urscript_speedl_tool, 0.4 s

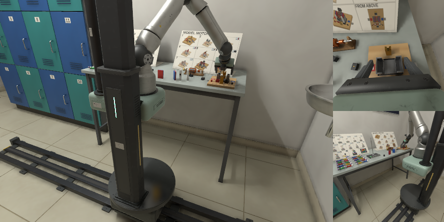R 390 307 1221, 26 74 62, 92 0 -38, 88. Base. Camera 1141, 1 44 90, 100 -2 0

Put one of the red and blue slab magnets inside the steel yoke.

speedl(in_tool([0.012, -0.170, -0.070, -0.35, 0.12, 0.38]), a=5)
rq_move(130)
set_base([0.000, 0.000, 0.000])
